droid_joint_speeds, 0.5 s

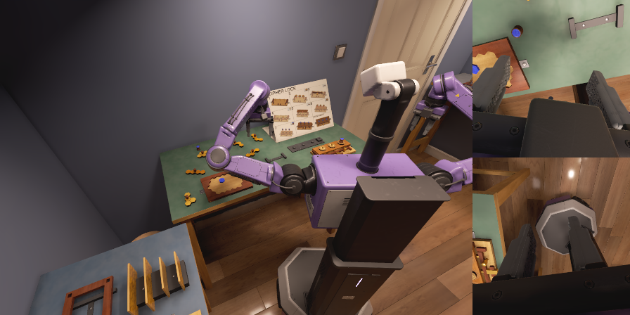R joints 160 79 59 115 44 164 16, 350 -360 191, 0 -1 -100, -77 -64 0, 40. L joints 166 78 52 115 10 -160 110, 351 359 192, 0 0 -100, 0 -100 0, 94. Torso joints 603. Base. Camera -523 385 748, 78 9 -63, 6 -100 -7

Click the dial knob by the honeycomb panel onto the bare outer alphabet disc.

[-0.01, 0.00, 0.01, 0.00, 0.01, 0.00, 0.01, 0.57, -0.37, 0.13, 0.15, 0.05, -0.54, 0.33, -0.35, 0.63, 0.000, 0.000, 0.000, 0.000]
